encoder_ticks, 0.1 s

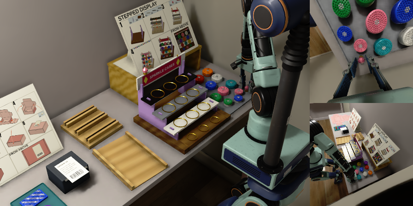R joints 33 39 -17 109 10 28 39, 351 -379 33, -1 -15 -99, 100 -5 0, 34. Torso joints 346. Base. Camera -510 1113 1206, 56 -56 -61, -71 -70 -1
2421,2491,1855,3290,2157,2362,2490,34,346,0,0,2048

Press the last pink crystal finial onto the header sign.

2421,2491,1855,3290,2157,2362,2490,10,346,0,0,2048
